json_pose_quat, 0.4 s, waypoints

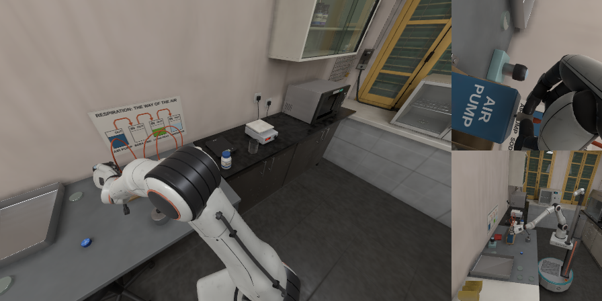R 696 460 155, 86 -21 -46, 26 96 4, 0, tips 23 52 154, 27 79 156, 9 64 89, -15 61 79, -31 59 72. Base. Camera 22 131 719, 75 -25 -61, -31 -95 0
{"arm": {"position": [0.696, 0.460, 0.155], "rotation": [0.519, 0.123, 0.845, -0.051], "gripper": 0.000, "thumb": [0.023, 0.052, 0.154], "index": [0.027, 0.079, 0.156], "middle": [0.009, 0.064, 0.089], "ring": [-0.015, 0.061, 0.079], "little": [-0.031, 0.059, 0.072]}, "base": [0.000, 0.000, 0.000]}

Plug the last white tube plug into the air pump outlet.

{"arm": {"position": [0.697, 0.458, 0.144], "rotation": [0.516, 0.122, 0.846, -0.054], "thumb": [0.028, 0.072, 0.143], "index": [0.030, 0.059, 0.144], "ring": [-0.015, 0.062, 0.079]}}
